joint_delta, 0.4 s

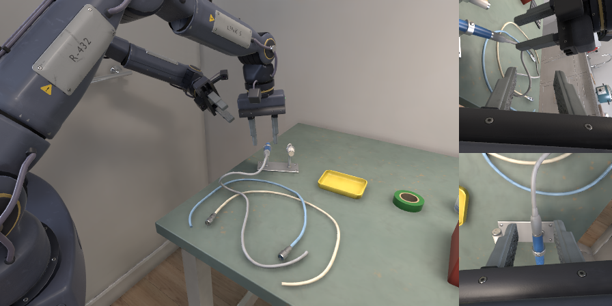R joints -27 60 -34 60 4 63 -35, 636 -134 123, 10 -8 -99, -65 75 -12, 42. L joints 6 69 9 49 46 80 124, 621 0 167, -14 -96 -25, -54 -13 83, 44. Torso joints 508. Camera 129 -577 430, 58 67 -46, 75 -66 -2

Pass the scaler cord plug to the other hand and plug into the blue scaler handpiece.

R464434471525497549488500 L500501500499500500500500
